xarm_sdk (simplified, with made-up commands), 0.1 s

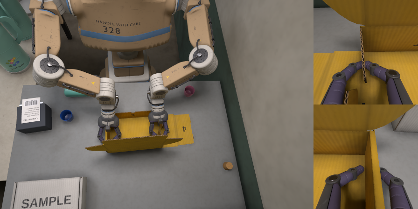R 526 -126 17, 69 -9 -72, -8 -100 4, 11, tips 0 -12 143, 0 16 146. L 532 111 16, 77 1 -63, 1 -100 0, 0, tips 0 4 144, 0 -9 146. Base. Camera 696 -20 960, -33 14 -93, 13 99 10
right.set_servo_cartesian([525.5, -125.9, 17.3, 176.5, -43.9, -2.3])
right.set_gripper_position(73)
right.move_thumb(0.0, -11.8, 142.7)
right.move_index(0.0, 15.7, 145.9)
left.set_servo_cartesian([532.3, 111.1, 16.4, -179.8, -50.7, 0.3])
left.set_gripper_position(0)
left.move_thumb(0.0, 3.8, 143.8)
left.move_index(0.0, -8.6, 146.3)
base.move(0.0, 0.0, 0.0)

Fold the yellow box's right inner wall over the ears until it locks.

right.set_servo_cartesian([525.4, -126.3, 5.7, 177.7, -47.2, -1.8])
right.set_gripper_position(0)
right.move_thumb(0.0, -12.3, 142.7)
right.move_index(0.0, 3.1, 141.4)
left.set_servo_cartesian([531.3, 109.9, 10.1, -180.2, -51.4, 0.4])
left.move_thumb(0.0, -24.1, 124.7)
left.move_index(0.0, 36.2, 111.3)
base.move(0.0, -0.1, 0.0)
